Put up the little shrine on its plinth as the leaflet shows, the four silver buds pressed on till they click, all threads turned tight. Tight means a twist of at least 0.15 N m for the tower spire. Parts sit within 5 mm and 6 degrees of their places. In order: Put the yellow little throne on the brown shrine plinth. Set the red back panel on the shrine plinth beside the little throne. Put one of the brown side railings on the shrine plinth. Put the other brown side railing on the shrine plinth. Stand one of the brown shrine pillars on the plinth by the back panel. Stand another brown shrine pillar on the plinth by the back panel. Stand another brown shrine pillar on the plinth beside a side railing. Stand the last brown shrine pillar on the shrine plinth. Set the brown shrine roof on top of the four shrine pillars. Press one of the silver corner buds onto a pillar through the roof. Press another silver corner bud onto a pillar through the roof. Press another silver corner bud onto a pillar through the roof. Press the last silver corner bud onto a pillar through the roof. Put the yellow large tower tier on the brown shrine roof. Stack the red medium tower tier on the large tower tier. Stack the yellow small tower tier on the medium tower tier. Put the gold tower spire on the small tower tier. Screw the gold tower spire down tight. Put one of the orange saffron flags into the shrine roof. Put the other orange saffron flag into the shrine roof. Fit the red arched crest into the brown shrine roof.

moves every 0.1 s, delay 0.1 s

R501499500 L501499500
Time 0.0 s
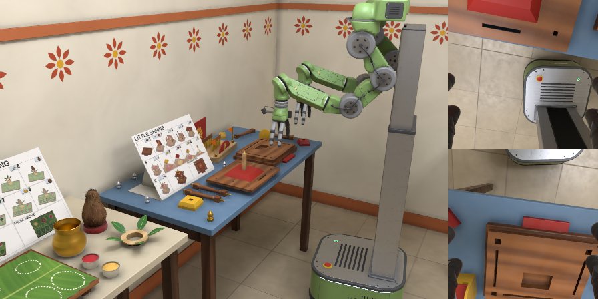C520 R602669834500600500463500407126t518426647i518574647m482574647r482426647e677622825 L564669752500600500537500593126t518574647i518426647m482426647r482574647e636625734

R501498500500496500500t500506500i500494500m500494500r500506500 L497498495
R500496500500490500500t500512500i500489500m500489500r500511500 L490496488
R499494502500483500500t500511500i500489500m500489500r500511500 L484496474
R497492505500477500500t500509499i500490499m500490499r500510499 L482498457
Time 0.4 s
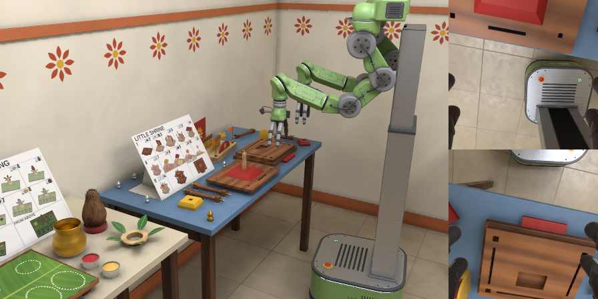C520 R602668834500600500473500404114t518435647i518565647m482565647r482435647e677621825 L561668748500600500537500593126t518574647i518426647m482426647r482574647e634625734

R494493507500473500500t500506500i500496500m500496500r500504500 L486499446
R492495510500472500500t500505500i500496500m500496500r500504500 L493499440e493505493
R490499513500472500500t500499501i500495501m500495501r500505501 L500499438e496505492
R489503514500472501500t500507502i500478501m500478501r500522501 L506498438e498501492
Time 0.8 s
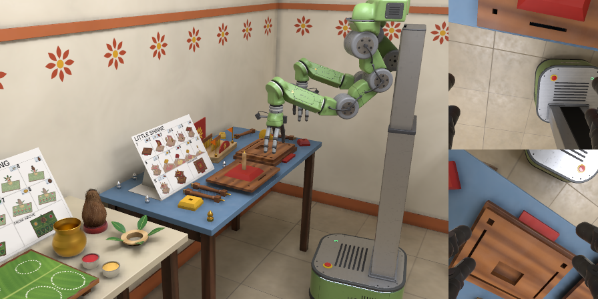C520 R598666838500600500513499401099t518443647i518558647m482558647r482442647e673618826 L556668725500600501537499593126t518574647i518426647m482426647r482574647e630625733

R489505514500476501500t500501500i500498500m500498500r500502500 L511497439
R491506512501481500500t500502499i500499499m500499499r500501499 L515496440
R495504507501488501500i500509499m500509499r500491499 L519494440
R499501502i500505499m500505499r500495499e501502500 L522493442e499494489
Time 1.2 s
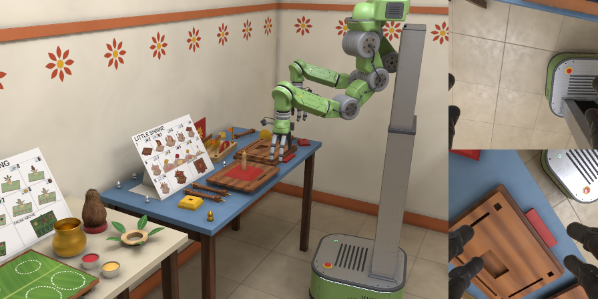C520 R594668843501600500545499411090t518445647i518551647m482551647r482449647e668617827 L561667698500600501537499593126t518574647i518426647m482426647r482574647e628625728

L525491443
R501500500500500500500 L528489444
L530488447
L531487451
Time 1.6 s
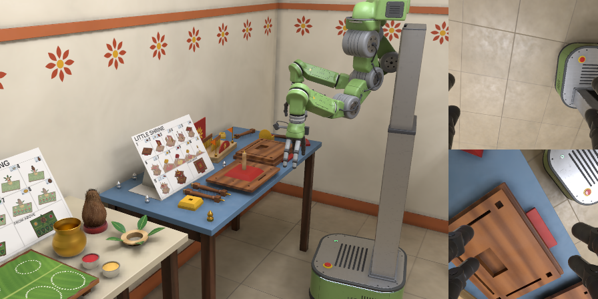C520 R593668843500600500547500412094t518445647i518555647m482555647r482445647e668617827 L572663673500600501537499593126t518574647i518426647m482426647r482574647e627623723

L528488460
L522489471
L514492484
L507496494
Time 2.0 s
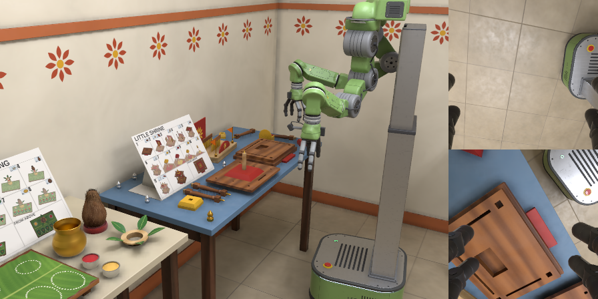C520 R593668843500600500547500412094t518445647i518555647m482555647r482445647e668617827 L582658658500600501537499593126t518574647i518426647m482426647r482574647e627620716

hold
hold
hold
hold
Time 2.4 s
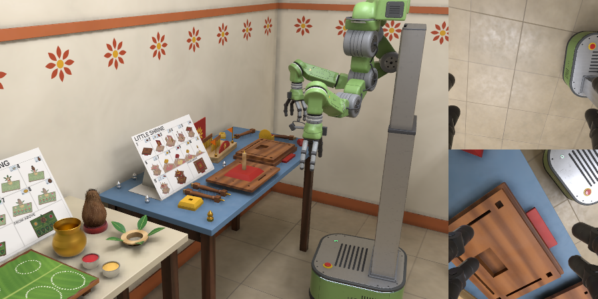C520 R593668844500600500547500412094t518445647i518555647m482555647r482445647e668617827 L583658657500600500537500593126t518574647i518426647m482426647r482574647e627620716

hold
R502499501
L502498501
R502499501
L501499501
hold
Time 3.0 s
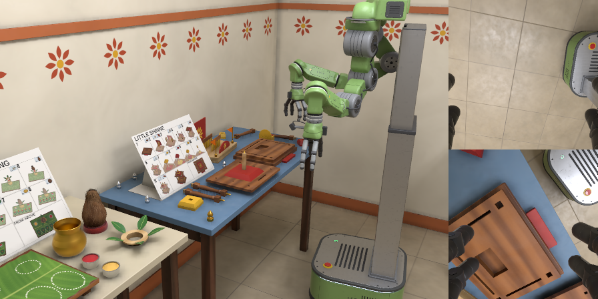C520 R594668844500600500547500412094t518445647i518555647m482555647r482445647e668617827 L583658657500600500537500593126t518574647i518426647m482426647r482574647e627619716

B501500499
B507503493
B517507483
B528512472
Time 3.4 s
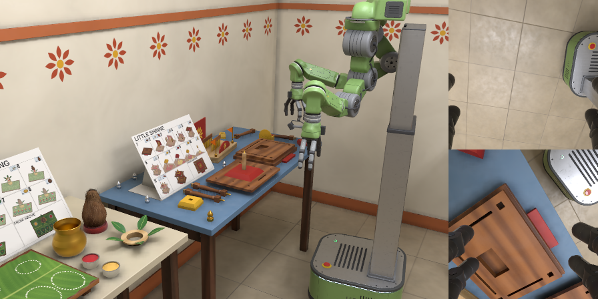C520 R594668845500600500546500411094t518445647i518555647m482555647r482445647e667617827 L580657659500600500538500592126t518574647i518426647m482426647r482574647e625619716

B538516462
B546519454
B552520448
B555521444
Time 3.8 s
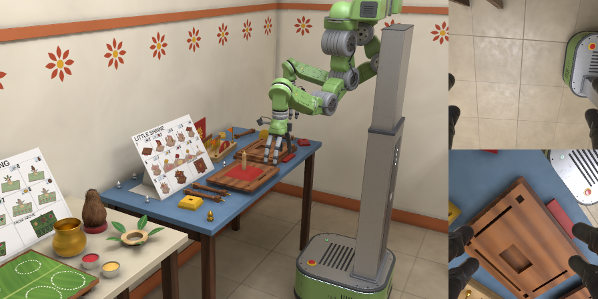C520 R583668855500600500534500406094t518445647i518555647m482555647r482445647e656617828 L547658671500600500549500587126t518574647i518426647m482426647r482574647e603620722

B556522444
B554521446
B550519449
B544517455
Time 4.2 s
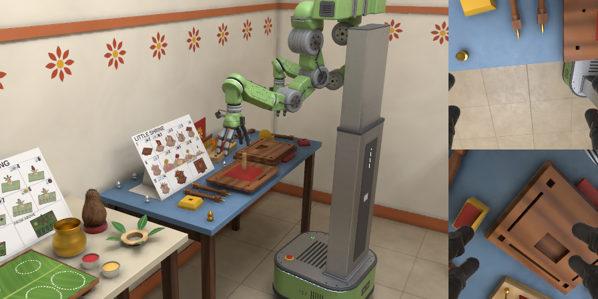C520 R572668870500600500518500402094t518445647i518555647m482555647r482445647e640617831 L506658696500600500563500578126t518574647i518426647m482426647r482574647e570619736

B535514464
B525510475
B514506486
hold
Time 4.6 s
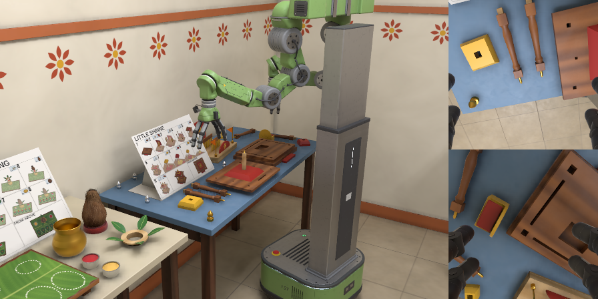C520 R567668881500600500509500400094t518445647i518555647m482555647r482445647e631617835 L484658713501600500570500571126t518574647i518426647m482426647r482574647e550619749

hold
hold
hold
hold
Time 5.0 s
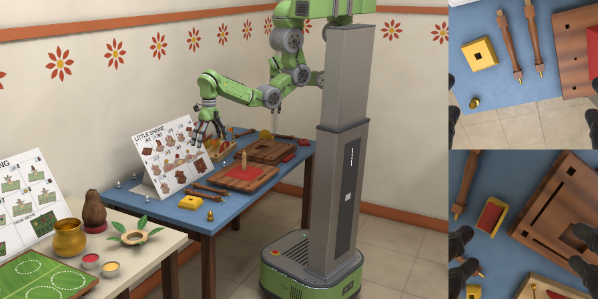C520 R569668880500600500508500400094t518445647i518555647m482555647r482445647e630617835 L485657713500600500570500571126t518574647i518426647m482426647r482574647e548619750

hold
hold
hold
hold
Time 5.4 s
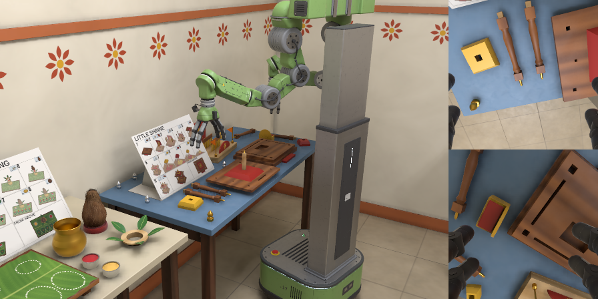C520 R567668881500600500508500400094t518445647i518555647m482555647r482445647e629617836 L484658714500600500570500571126t518574647i518426647m482426647r482574647e548619750

R501501503500495500500
R499504508500489500500
R496510513500482500500
R495517515500476500500
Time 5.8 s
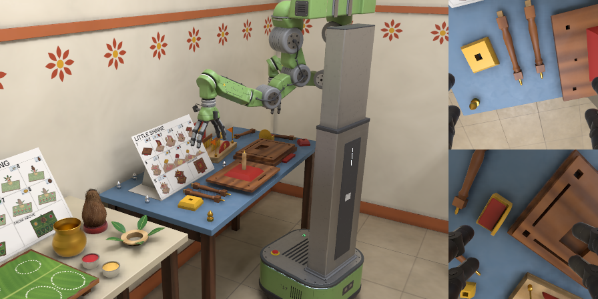C520 R567669883500600500520500402094t518445647i518555647m482555647r482445647e628617837 L485658713500600500570500571126t518574647i518426647m482426647r482574647e548619750

R494523518500473501500
R493527519500472501500
R493530520501472501500
R494531519501472501500
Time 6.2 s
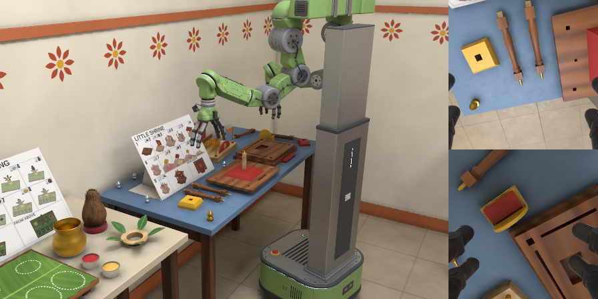C520 R564680891501600499557499418094t518445647i518555647m482555647r482445647e624619841 L484658714500600500570500571126t518574647i518426647m482426647r482574647e548619750

R496530517500472501500
R499527514500474501500
R501520509501480501500
R501513504501486501500
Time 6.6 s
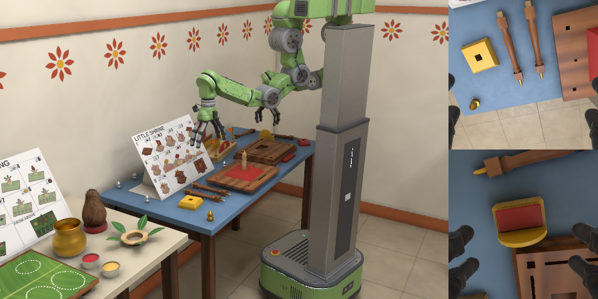C520 R562693897501600499584499446094t518445647i518555647m482555647r482445647e619621847 L484658714500600500570500571126t518574647i518426647m482426647r482574647e548619750

R501506501501493501500
hold
hold
hold
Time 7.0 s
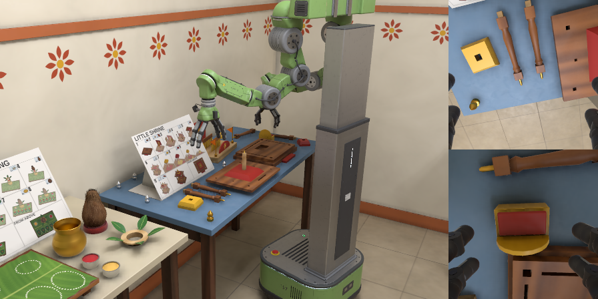C520 R562695898500600500589500454094t518445647i518555647m482555647r482445647e618622847 L485658713500600500570500571126t518574647i518426647m482426647r482574647e548619750

R501513501500499500500
R501527501501498500500
R502535500
R501535500
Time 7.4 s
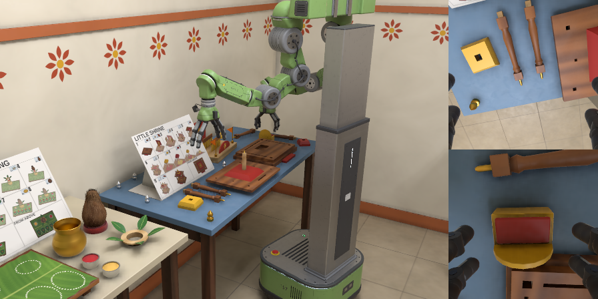C520 R561703898500600500590500456094t518445647i518555647m482555647r482445647e618624848 L484658714500600500570500571126t518574647i518426647m482426647r482574647e548619750

R502529500
R501520500
R501510500
R501502499500500501500
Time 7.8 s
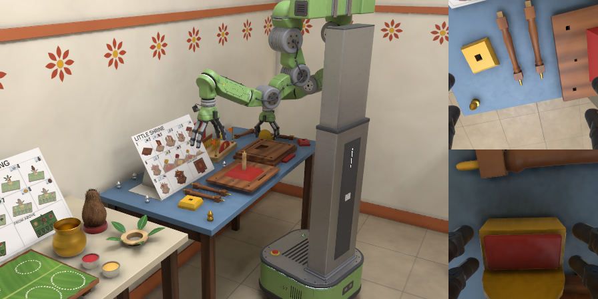C520 R562714899500600500590500456094t518445647i518555647m482555647r482445647e616627849 L484658714500600500570500571126t518574647i518426647m482426647r482574647e548619750

hold
hold
Rt500506500i500497500m500497500r500503500
Rt500508500i500491500m500491500r500508500
Ri500488500m500488500r500512500
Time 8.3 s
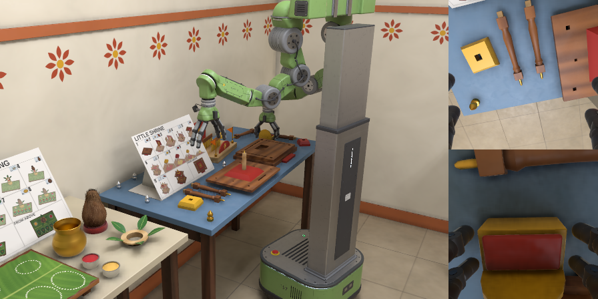C520 R562714898500600500590500456093t518446647i518555647m482555647r482445647e616627849 L485658713500600500570500571126t518574647i518426647m482426647r482574647e548619750

Rt500505500i500499500m500499500r500501500
Rt500505500i500490500m500490500r500510500
Rt500516499i500474497m500474497r500526497
Rt500527496i500458491m500458491r500542491
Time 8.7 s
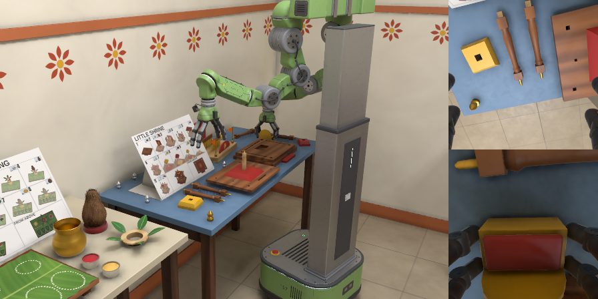C520 R562714898500600500590500456078t518453647i518547647m482547647r482453647e616627849 L484658713500600500570500571126t518574647i518426647m482426647r482574647e548619750

Rt500529495i500459490m500459490r500543490
R501498500500501500500t500528495m500461490r500542490
R501492500500503500500t500525496i500464492m500464492r500538492
R501484499500506500500t500522496i500467493m500467493r500535493
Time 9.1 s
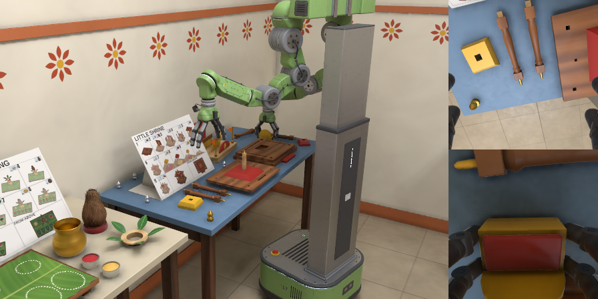C520 R562714898500600500590500455074t518455647i518544647m482544647r482455647e616627849 L484658713500600500570500571126t518574647i518426647m482426647r482574647e548619750

R500478492501515500500t500520497i500469494m500469494r500532494
R499474484502523500500t500519498i500471495m500471495r500531495
R498472473502528500500t500518498i500472495m500473495r500529495
R496473464501530499500i500473496m500474496r500528496e512494482 Le500501500
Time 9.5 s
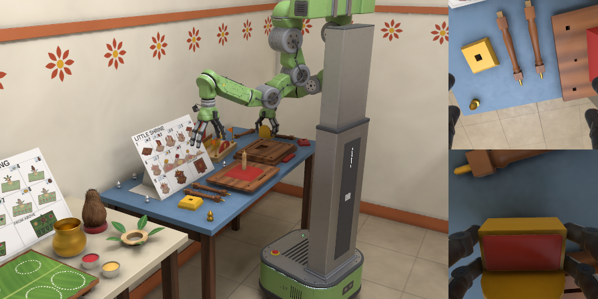C520 R561706895500600502578501438074t518455646i518545647m482544647r482454647e619626845 L484658714500600500570500571126t518574647i518426647m482426647r482574647e548619750

R495477457501531499500i500474496
R493480453502531499500t500517498
R492485450501531498500
R490489450500531498500
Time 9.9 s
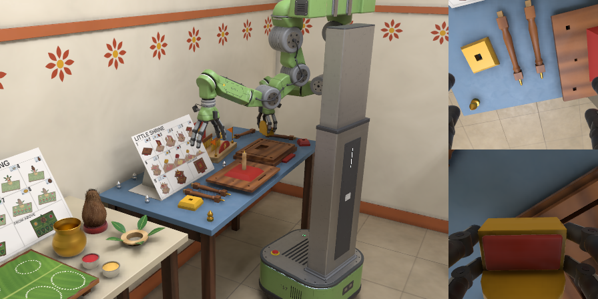C520 R559695877502600505542504409074t518455646i518545647m482544647r482454647e625625837 L484658713500600500570500571126t518574647i518426647m482426647r482574647e548620750

R489494452500531498500
R489499455500532498500
R489505461500531498500
R490509468500531498500
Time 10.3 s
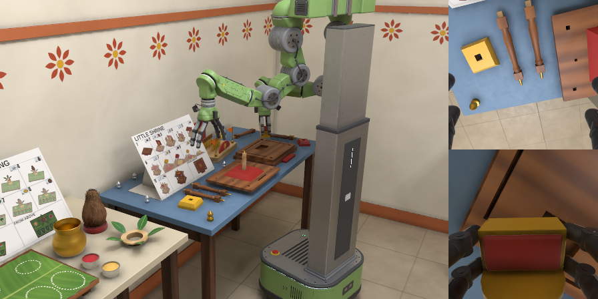C520 R555692856507600505496505400074t518455646i518545647m482544647r482454647e625626834 L484658713500600500570500571126t518574647i518426647m482426647r482574647e548620750

R493512478500529499500
R496514487500524499500
R498516494499515499500
R500516498499507500500
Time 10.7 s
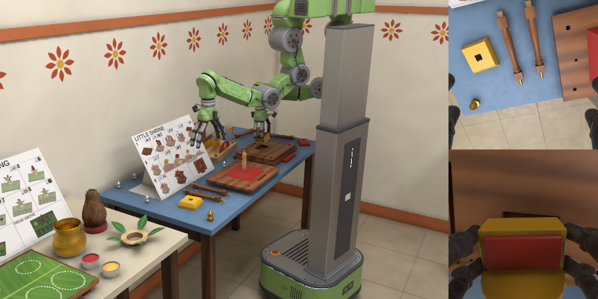C520 R551697846512599502455507411074t518455646i518545647m482544647r482454647e620628833 L484658713500600500570500571126t518574647i518426647m482426647r482574647e548620750

R501510500
hold
hold
hold
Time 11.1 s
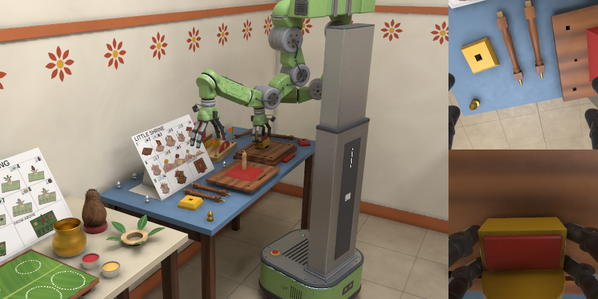C520 R551702846512599501449507414074t518455646i518545647m482544647r482454647e619630833 L484658713500600500570500571126t518574647i518426647m482426647r482574647e548620750

R501503499501499502500
R501507499
R501505499
R499502500500500501500
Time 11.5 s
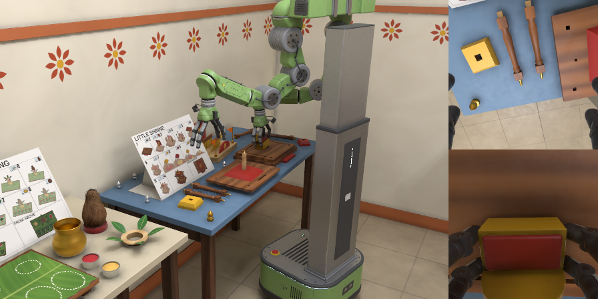C520 R551704845511599501450507414074t518455646i518545647m482544647r482454647e620630833 L484658713500600500570500571126t518574647i518426647m482426647r482574647e548620750

R498500500
R498500499
R500501499500500502500
R501501499500500503500
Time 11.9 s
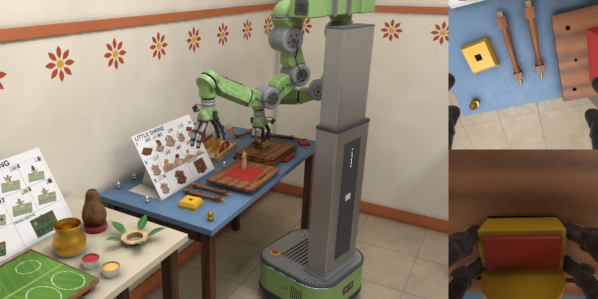C520 R550705845510600502450506414074t518454646i518544647m482544647r482454647e619631833 L484658714500600500570500571126t518574647i518426647m482426647r482574647e548620750

R503502499500500505500
R504503499500500506500
R504503500500500506500
R504502500500499506500
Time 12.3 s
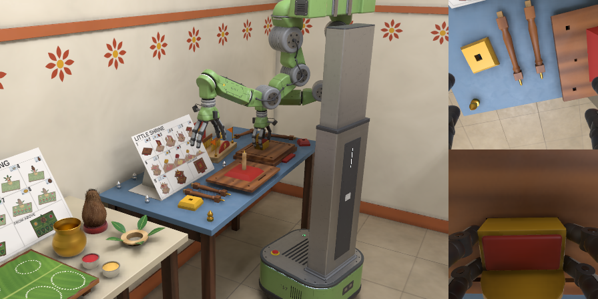C520 R551706845502600502450503414074t518454646i518544647m482544647r482454647e624632833 L484658714500600500570500571126t518574647i518426647m482426647r482574647e548620750

hold
hold
hold
R502504500t500509500i500486499m500486499r500515499
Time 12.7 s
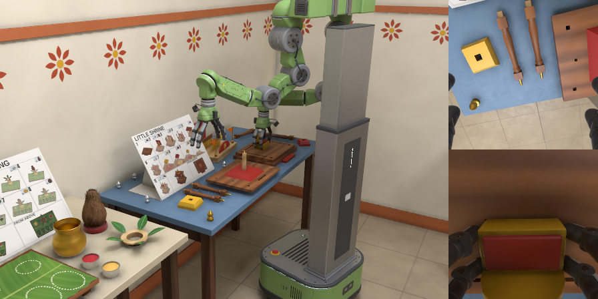C520 R551706845498600502450501413074t518454646i518544647m482544647r482454647e628633832 L484658713500600500570500571126t518574647i518426647m482426647r482574647e548620750

R502507500t500499500i500500501m500499500r500500501
R502505500i500501500m500501500r500499500
Rt500499500i500501500m500502500r500499500
Rt500498500i500502500m500502500r500499500
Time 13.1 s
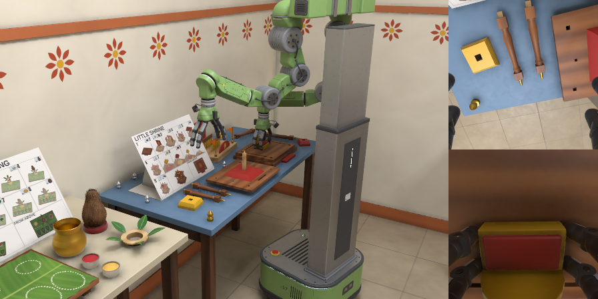C520 R551708845498600502450501413078t518452646i518546647m482546647r482452647e627633832 L484658713500600500570500571126t518574647i518426647m482426647r482574647e548620750

R501498500t500497500i500502500m500502500r500498500
R501491500t500493500i500508500m500508500r500492500
R501482500m500507500r500494500
R501471500
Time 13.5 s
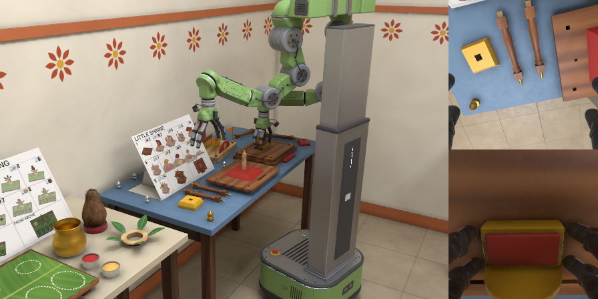C520 R551706845498600502450501413088t518447647i518551647m482551647r482447647e628633832 L484658713500600500570500571126t518574647i518426647m482426647r482574647e548620750

R501465500t500499500
R501466499
R501471500
R501483500
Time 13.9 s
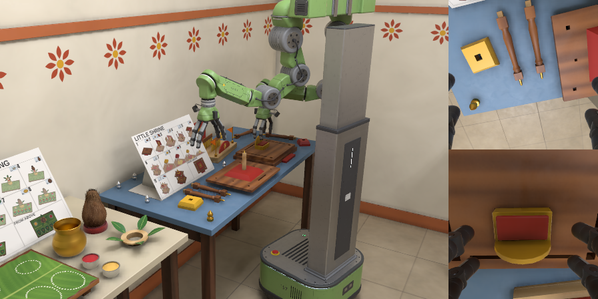C520 R551692845498600502450500413093t518445647i518555647m482554647r482446647e629630832 L484658713500600500570500571126t518574647i518426647m482426647r482574647e548620750

hold
hold
hold
R504492508 L501495501500507500500t500497500i500503500m500503500r500497500
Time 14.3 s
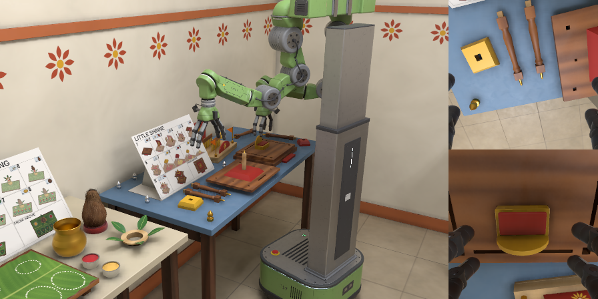C520 R551689845498600502450501413093t518445647i518555647m482554647r482446647e629629832 L484658713500600500570500571126t518574647i518426647m482426647r482574647e548620750

R507484519 L500491502500515500500t500492500i500509500m500509500r500491500
R512483534 L499488505500521500500t500488500i500512500m500512500r500488500
R518486545 L497486510500526500500t500489500i500511500m500511500r500489500
R521488552 L495485515500529500500t500492500i500511500m500511500r500489500
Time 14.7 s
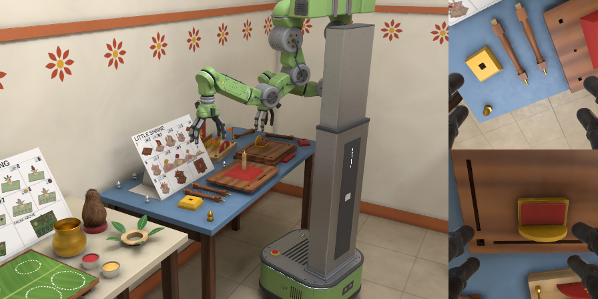C520 R555683856498600501450500413093t518445647i518555647m482554647r482446647e629627833 L484654715500600500586500551111t518564647i518437647m482437647r482563647e547618750

R523490554 L493485518500530500500t500494500i500511500m500511500r500489500
R526491554 L491486522500530500500t500495500i500511500m500511500r500489500
R528492553 L490487526500530500500t500494500i500511500m500511500r500489500
R531492552 L490488530501530500500t500493500i500511500m500511500r500489500
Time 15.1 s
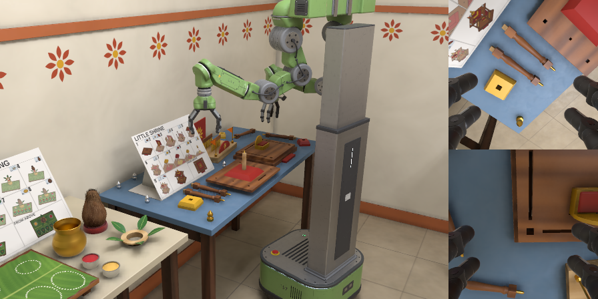C520 R565679879498600501450500413093t518445647i518555647m482554647r482446647e630625835 L480648724500600499600500508090t518555647i518449647m482449647r482551647e546614751

R533492550 L489488533501529500500t500492500i500511500m500511500r500489500
R536491548500500499500 L488489536500529500500t500492500i500512500m500512500r500488500
R539491546 L488491539500530500500t500491500i500512500m500512500r500488500
R543490543 L488492541501530500500t500491500i500512500m500512500r500488500
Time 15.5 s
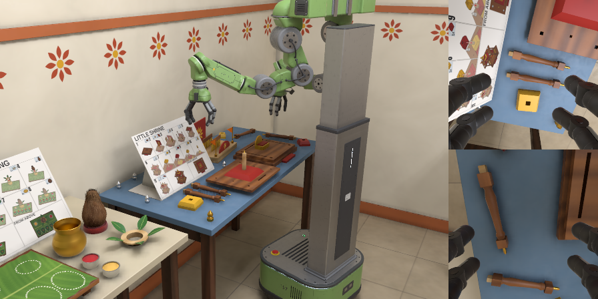C520 R579676901498600500450499413093t518445647i518555647m482554647r482446647e628623840 L474643739500600499593499463067t518546647i518463647m482463647r482537647e544609755

R546489540 L488492543501530501500t500491500i500512500m500512500r500488500
R549488535 L488493544501530501500t500488500i500513500m500513500r500487500
R552488529 L488495545501530500500t500488500i500506500m500506500r500494500
R554488524 L489496546501529500500t500487500i500506500m500506500r500494500
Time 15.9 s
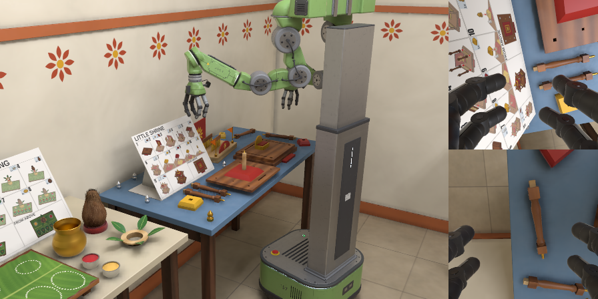C520 R599671917498600500450499413093t518445647i518555647m482554647r482446647e629620846 L468641758500600499567499426039t518533647i518477647m482477647r482523647e540606759

R556488519 L490498547501529500500t500487500i500504500m500504500r500496500
R558487513e505497504 L490499548501530501500t500493498i500513496m500513496r500487496e487496516
R559488508e506501502 L491500547501530501500t500498500i500502500m500502500r500498500e488494516
R560488503e506502502 L492501547501530501500t500498500i500499500m500499500r500501500e488493517
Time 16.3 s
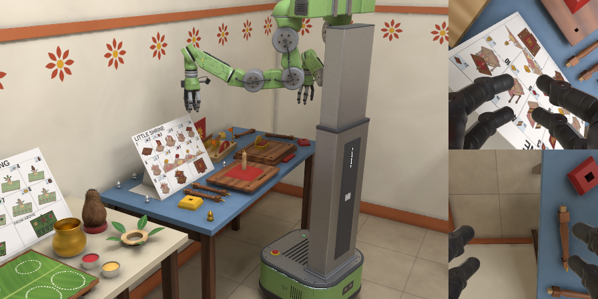C520 R623666925498600501450499413093t518445647i518555647m482554647r482446647e633618849 L462640779500600500527499404018t518519646i518486645m482486645r482514645e534604766

R560488498500500498500e506502502 L493502546501529500500e488493518
R559489494e506502501 L494503545501529500500t500498500e489493519
R559490490e506502501 L495505544501530501500e490494519
R559490486 L496506542501530501500
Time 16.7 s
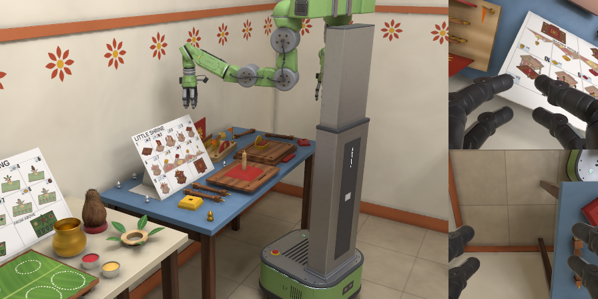C520 R648661924499600501450500413093t518445647i518555647m482554647r482446647e638618850 L459642800501600500482500402020t518518647i518482646m482482646r482518646e529601773

R558491484 L497507541501530501500
R555492482 L498509539501530501500
R552493481 L498511536501530501500
R541495483 L499512534501530501500
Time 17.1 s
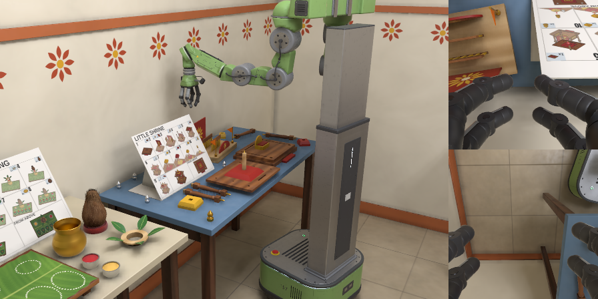C520 R673657918499600501450500413093t518445647i518555647m482554647r482446647e644616849 L457645818501600499440500420020t518518647i518482646m482482646r482518646e524601782

R529496487 L500513532501530501500
R515498493 L501515528501529501500
L502517525501529500500
R500499499499500499500 L502518522501530500500
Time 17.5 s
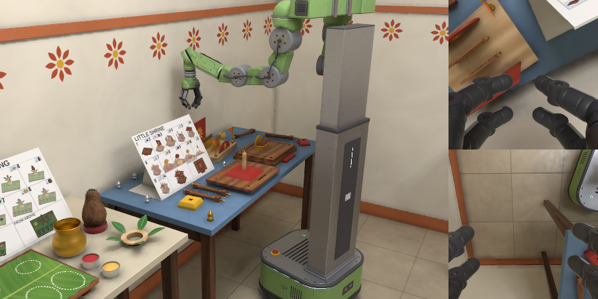C520 R683656914499600501450500413093t518445647i518555647m482554647r482446647e647614849 L457652832501600499411500454020t518518647i518482646m482482646r482518646e521604790

L502519519501530501500
L502520515501529501500
R501500498 L503522512500529501500
L503523509501529501500
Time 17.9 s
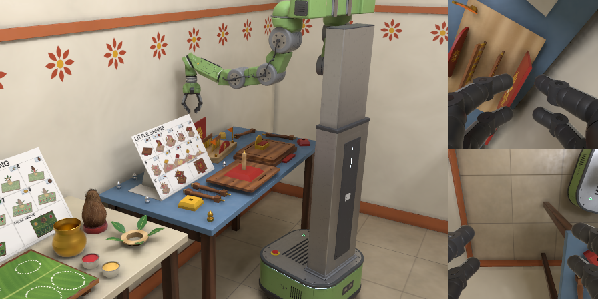C520 R683656914500600500450500413093t518445647i518555647m482554647r482446647e647614849 L458661840501600499400501498020t518518647i518482646m482482646r482518646e519608795

L502523505501528501500
L501521502501522501500
Re498490498 L501518501500514500500e501507500
L501509500500507500500e500506501
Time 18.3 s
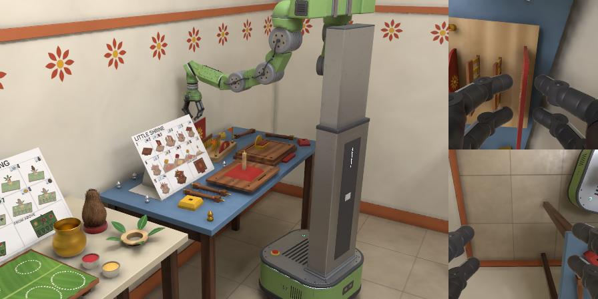C520 R683656913500600500450500413093t518445647i518555647m482554647r482446647e647614849 L459670843500600499406501534020t518518647i518482646m482482646r482518646e520612796

Le501504500
L501500498
hold
hold
